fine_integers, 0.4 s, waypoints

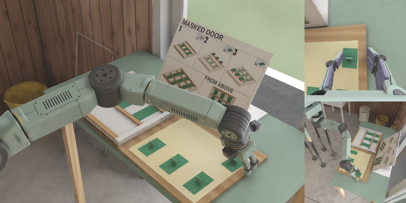R 905 -211 38, 40 21 -89, 20 -97 -14, 65. Camera 273 -821 854, 39 72 -58, 88 -48 -1
90500,-21149,3790,-28831,-2546,-6321,6524

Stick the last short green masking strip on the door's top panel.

87932,-19489,6988,-28818,-2240,-10553,3398
